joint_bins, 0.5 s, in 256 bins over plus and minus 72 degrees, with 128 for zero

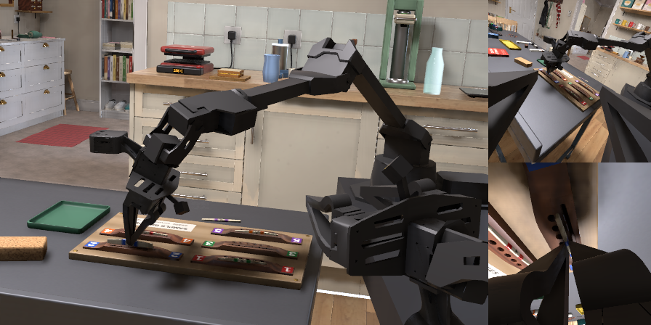R joints 44 53 47 -20 67 56, 552 -90 36, 38 -6 -92, 12 99 -2, 2. L joints 35 -21 160 150 51 21, 285 214 205, 53 -85 -4, -85 -53 4, 66. Camera 372 795 382, 2 -97 -24, -100 -3 6

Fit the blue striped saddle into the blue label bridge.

128 128 128 128 129 128 65 128 128 128 128 128 128 255
